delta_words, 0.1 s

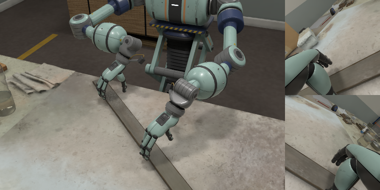R -149 791 1085, 0 100 -1, -89 0 -46, 76, tips 15 1 125, 21 92 125, 4 92 125, -12 94 122. L 18 795 782, -1 100 0, 82 1 57, 96, tips 15 12 123, 21 -106 124, 4 -106 125, -13 -107 122. Camera 845, -2 60 80, 100 4 0

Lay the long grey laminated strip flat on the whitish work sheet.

R right 1 away 1 close 1t500500499i500500500m500500500r500500500 L right 1 up 1
